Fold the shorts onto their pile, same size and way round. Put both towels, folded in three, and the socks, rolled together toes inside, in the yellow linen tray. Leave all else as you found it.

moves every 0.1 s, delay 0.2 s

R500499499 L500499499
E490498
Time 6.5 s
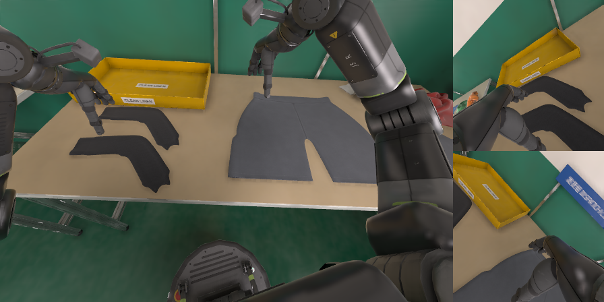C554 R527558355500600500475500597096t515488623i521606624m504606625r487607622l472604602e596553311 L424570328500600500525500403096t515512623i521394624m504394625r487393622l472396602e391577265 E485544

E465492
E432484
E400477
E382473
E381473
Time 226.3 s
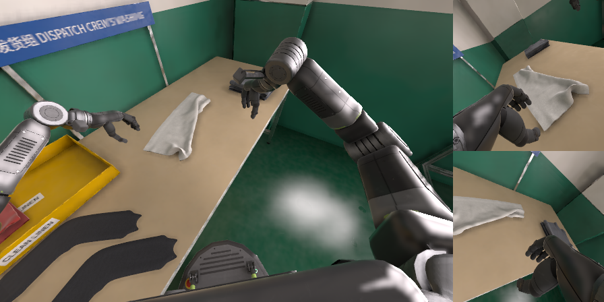C551 R522585366500600500469500595049t515515625i521579626m504579626r487580622l472582609e593572311 L406609359520598509452518414050t515485624i521420625m504420625r488420622l472418609e377581260 E492548

L508487508498506507500e507485519
L505488506498505507500
L504487505498504506500
L504489504498503505500
L503491503499502504500
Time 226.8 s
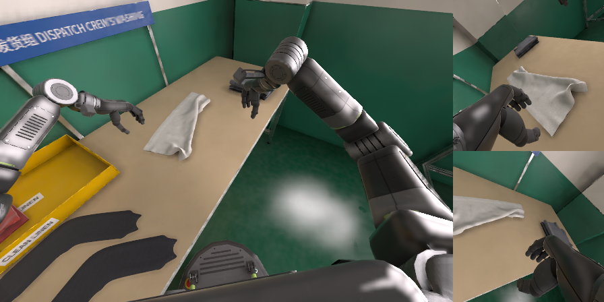C551 R522585366500600500469500595049t515515625i521579626m504579626r487580622l472582609e593572311 L409604364507600503441506420050t515485624i521420625m504420625r488420622l472418609e380573270 E492548

L502493502499501503500
L501495501499501502500e502493504
hold
hold
hold
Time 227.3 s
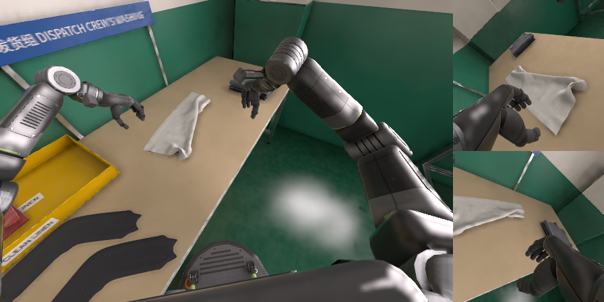C551 R522585366500600500469500595049t515515625i521579626m504579626r487580622l472582609e593572311 L410600366500600500438500422050t515485624i521420625m504420625r488420622l472418609e383570275 E492548

R491499497500501500500t500503500i500498500m500499500r500497500l501497500 L501498500t500499500i500501500m500501500r500501500l500501500
R480500496500502500500t500510499i500495499m500497499 L502499501
R466502495500503500500t500504500i500498500m500499500 L503500502
R458504494500504500500t500499500m500498500 L503502503
R455506492501504500500t500496500 L503503503
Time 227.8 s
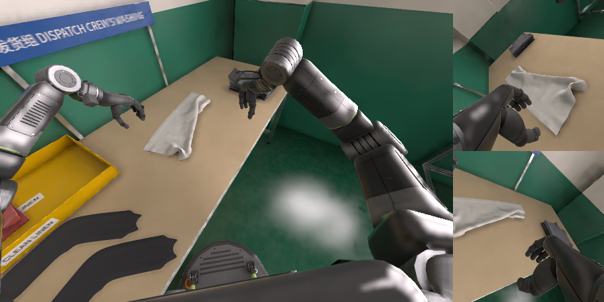C551 R518585365500600499471500596045t515518624i521577626m504578625r487578622l473580609e590572312 L410600367500600500437500422049t515485624i521421625m504421625r488421622l472419609e383569275 E492548

R457508493501504500500m500499500 L502504503
R459511493500504500500 L503506502
R460513493500504500500 L504507502
R462514494501504500500 L503509502
R464516495501504500500e468503503 L503509502
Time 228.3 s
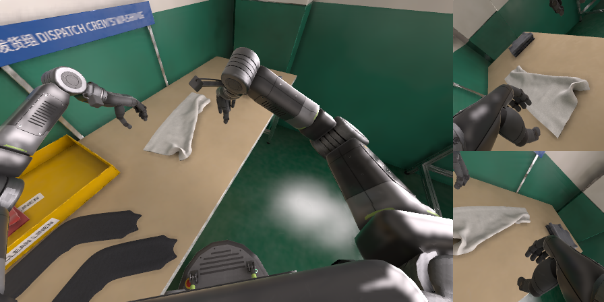C551 R497589362500600499477501597044t515517624i521577626m504576625r487577622l473579609e572574318 L412602368500600500437500422048t515485624i521421625m504421625r488421622l472419609e385570277 E492548

R465518495500504500500 L503511501
R467518495500505500500 L503511501
R468519495500505501500 L502511501
R470520495501504501500 L502512501
R472521496501504500500 L502514500
